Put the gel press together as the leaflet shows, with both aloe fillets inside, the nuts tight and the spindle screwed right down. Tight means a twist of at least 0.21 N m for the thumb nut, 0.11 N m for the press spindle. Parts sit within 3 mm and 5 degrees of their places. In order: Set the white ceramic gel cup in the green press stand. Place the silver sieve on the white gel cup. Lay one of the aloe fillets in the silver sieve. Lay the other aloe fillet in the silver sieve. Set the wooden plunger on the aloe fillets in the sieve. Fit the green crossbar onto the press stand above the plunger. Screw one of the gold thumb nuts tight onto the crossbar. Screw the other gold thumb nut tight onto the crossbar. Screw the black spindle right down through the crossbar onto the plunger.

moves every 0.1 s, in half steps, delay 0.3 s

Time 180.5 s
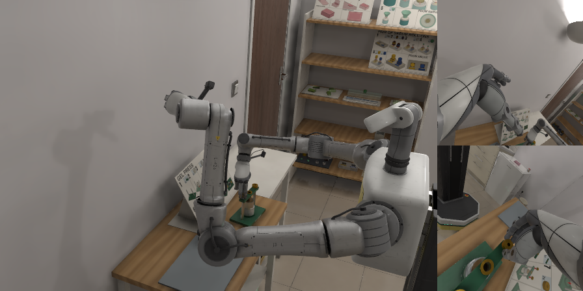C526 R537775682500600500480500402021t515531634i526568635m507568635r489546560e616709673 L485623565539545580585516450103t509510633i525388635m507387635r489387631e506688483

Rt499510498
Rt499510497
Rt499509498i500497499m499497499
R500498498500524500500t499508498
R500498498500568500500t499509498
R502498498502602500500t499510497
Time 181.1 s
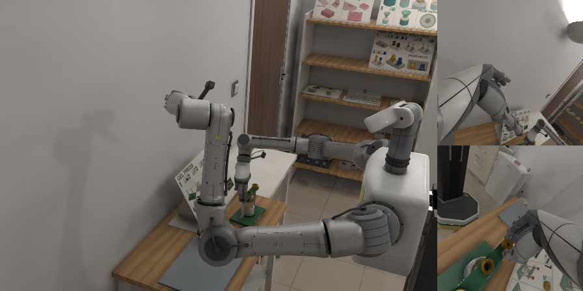C526 R537776682500600500480500402021t515530634i526568635m507567635r489546560e616710673 L485623565539545580585516450103t509510633i525388635m507387635r489387631e507688483

R506498499502614500500t499511497i499495499m500497499e614500524
R505498497500614502500t499511497
R503500494499606504500t499511497i498493498m500495498e579518501
R501500492499602504500t499510497e560572474
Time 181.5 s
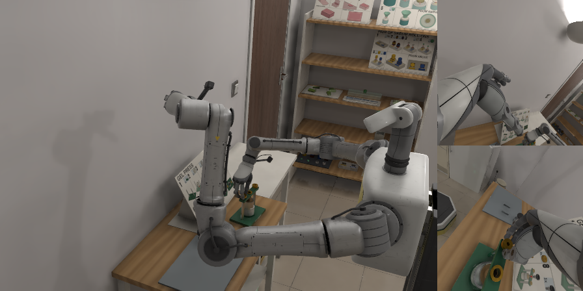C526 R537776682502600501433502425020t515531634i527568635m506567635r489546560e630711676 L485623565539545580585516450103t509510633i525388635m507387635r489387631e506688483

R501498492501606504500t499510498e539606453
R501498494502612502500t499512497m501496499e512610443
R501498494502616502500t499513497
R501500494502616500500t499513497
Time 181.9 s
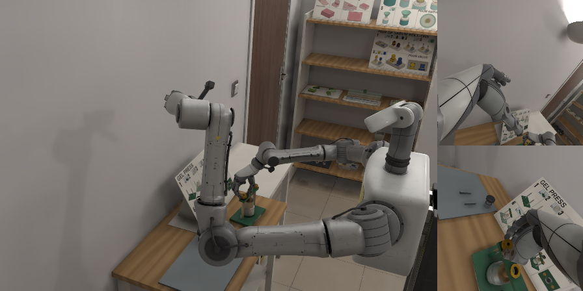C526 R537776682501600499400501493020t515531634i526568635m506566635r489546560e647716677 L485623565539545580585515450103t509510633i525388635m507387635r489387631e507688483

R499500494504616501500t499511497i499494499
R499500494504616499500t499510498i499495499
R499500494502616498500t498509498i499496499m500497499e388546432
R499498494503602496500t499506498i499497499m500498499
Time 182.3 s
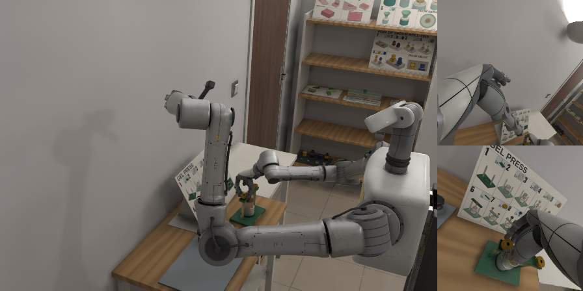C526 R537776682500600499427501569020t515531634i526568635m507567635r489546560e646736665 L485623565539545580585516450103t509510633i525388635m507387635r489387631e506688483

R499494494503560496500t500502500i500499500m500499500
R499492496502506498500t500500499i500501500m500501500
R500492498500446498500t500499500
R502494498500406498500t500499500i500501500m500500499e581468558
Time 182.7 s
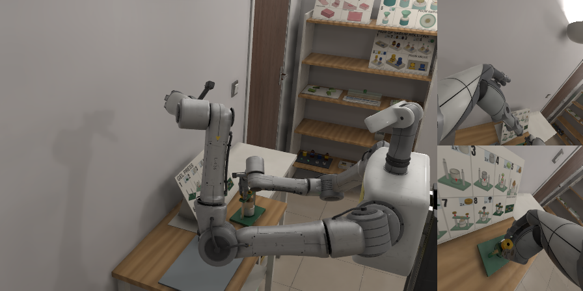C526 R537776682499600499494500600021t515531634i526568636m507568635r489546560e627747651 L485623565539545580585516450103t509510633i525388635m507387635r489387631e507687483

R504496499500388500500t500499500i500501500m500500499
R502496498500384502500t499496500i500504500m500503499
R502496498498384502500i500506500m500506500r500498504
R502496498498386502500t500498500m500506500r500499506
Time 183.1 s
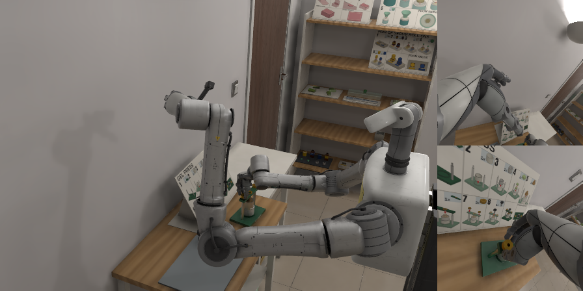C526 R537775682501600500453500588025t515529634i526569636m507570636r489546560e634744656 L485623564539545580585516450103t509510633i525388635m507387635r489387631e506688483

R502496498497388504500m500503500r500499506
R502496500498390502500r500499506
R504496503498394502500r500499505
R502492502498396502500r500499504
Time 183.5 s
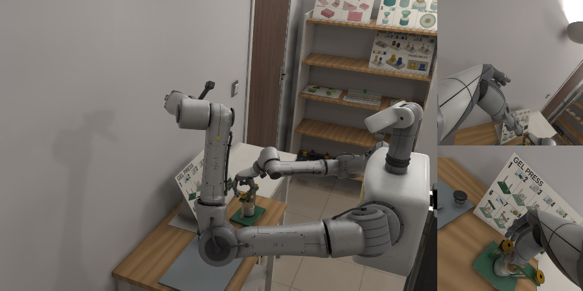C526 R537776681502600501403501525033t514526634i526575636m507576635r489545564e648730669 L485623565539545580585516450103t509510633i525388635m507387635r489387631e507688483

R500492500496392501500
R499492496496386499500r500500501
R499494494496384499500r500500501
R499494494498384500500
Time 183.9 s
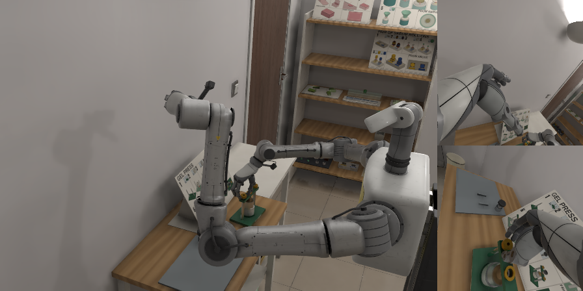C526 R537776682501600502413501450033t515526634i526575636m507576635r489544570e644714677 L485623565539545580585516450103t509510633i525388635m507387635r489387631e506688483

R501494494498384498500
R501494494500390498500
R501492492500426498500
R503492494501468496500
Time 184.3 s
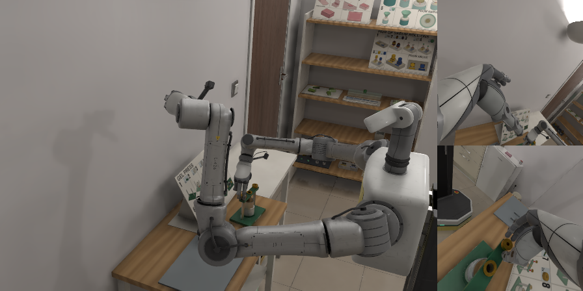C526 R537776682499600500478500402033t515526634i526575636m507576635r489544571e621712674 L485623565539545580585515450103t509510633i525388635m507387635r489387631e506688483

hold
hold
hold
hold
